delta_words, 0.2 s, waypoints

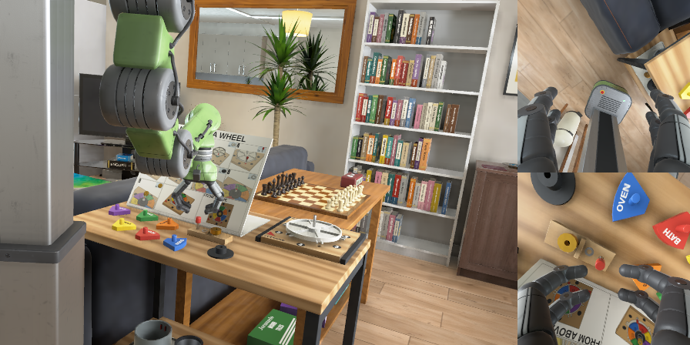R -137 363 1139, 0 100 0, -100 0 -5, 39, tips 19 -27 131, 18 27 131, -18 27 131, -18 -27 131. L -628 231 1029, -1 100 0, 89 0 45, 126, tips 18 74 147, 18 -74 147, -18 -74 147, -18 74 147. Base. Camera 422, 2 20 98, 100 -9 0

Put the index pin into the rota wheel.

R right 1 down 5 away 1 close 9t500505500i500494500m500495500r500505500 L right 0 B500500500
